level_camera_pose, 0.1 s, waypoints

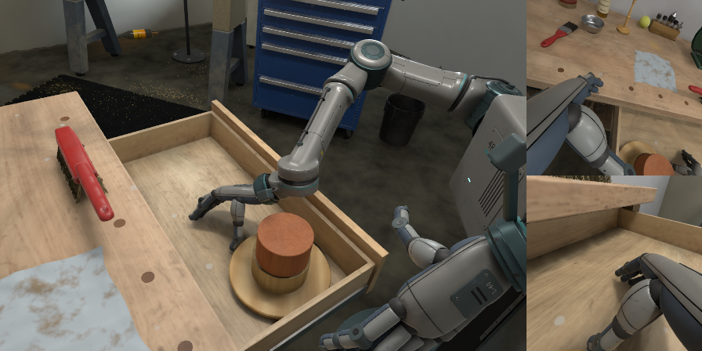R -64 600 516, -38 84 -40, -80 -8 60, 93, tips 15 -10 121, 21 104 119, 4 105 123, -12 106 119, -28 102 98. L 126 330 235, -48 61 64, 56 -35 75, 93, tips 15 37 105, 21 -130 99, 4 -132 103, -13 -133 99, -32 -124 77. Camera 621, 5 65 76, 100 -7 0
R484650379462584460420492560093t500500500i500500500m500500500r500500500l500500500 L532583309452561564556465575093t500500500i500500500m500500500r500500500l500500500

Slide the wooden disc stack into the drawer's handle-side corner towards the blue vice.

R487650378461583460421492561093t500492498 Lt500500499m500500501r500501500
